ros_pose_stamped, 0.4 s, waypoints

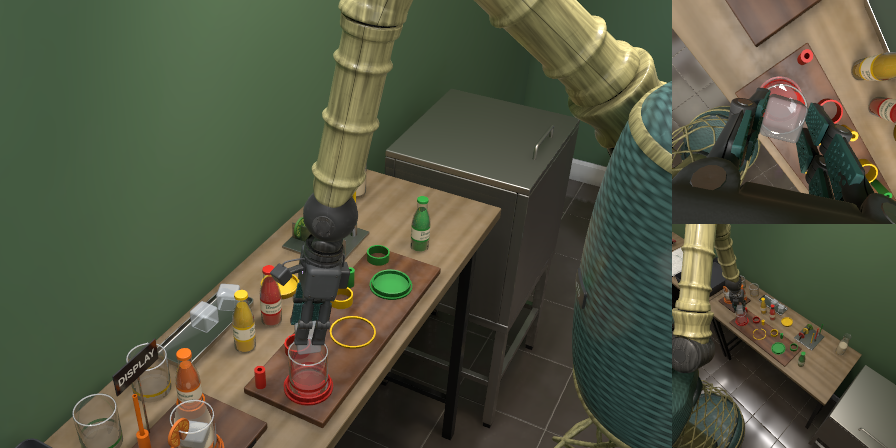R 608 -132 1003, 17 5 -98, 27 -96 0, 41. Base. Camera 463 911 1946, 8 -82 -57, -100 -9 0
pose: {position: {x: 0.6076, y: -0.1323, z: 1.0033}, orientation: {x: -0.987, y: -0.134, z: -0.087, w: 0.014}}
gripper: {position: 0.0411}
base: {forward: 0.0000, left: 0.0000, turn_left: 0.000}

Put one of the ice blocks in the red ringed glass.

pose: {position: {x: 0.6067, y: -0.1325, z: 0.9912}, orientation: {x: -0.987, y: -0.134, z: -0.087, w: 0.014}}
gripper: {position: 0.0314}
